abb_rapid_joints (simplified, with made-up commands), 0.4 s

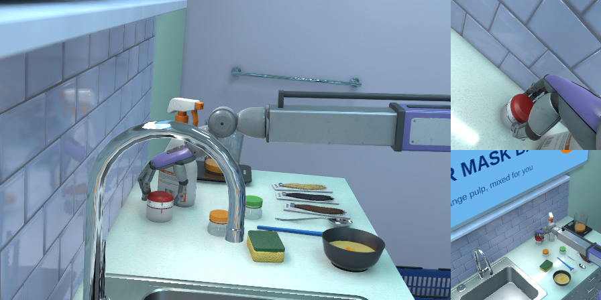R joints -23 86 263 6 -43 -8, 842 367 962, 9 5 -99, 87 47 10, 56, tips 15 11 122, 21 83 123, 4 81 123, -12 78 120, -28 86 105. Torso joints 703. Camera 158 1519 1436, 40 -88 -25, -90 -44 9
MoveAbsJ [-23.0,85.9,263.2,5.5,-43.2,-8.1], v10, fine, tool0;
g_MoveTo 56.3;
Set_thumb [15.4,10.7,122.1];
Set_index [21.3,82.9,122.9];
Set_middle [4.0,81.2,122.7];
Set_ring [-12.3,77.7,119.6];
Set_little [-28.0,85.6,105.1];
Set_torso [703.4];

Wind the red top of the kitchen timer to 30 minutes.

g_MoveTo 39.5;
Set_thumb [17.5,43.1,114.9];
Set_index [20.3,62.2,120.9];
Set_middle [3.9,68.5,120.7];
Set_ring [-12.3,75.0,119.6];
Set_little [-27.1,77.1,106.7];
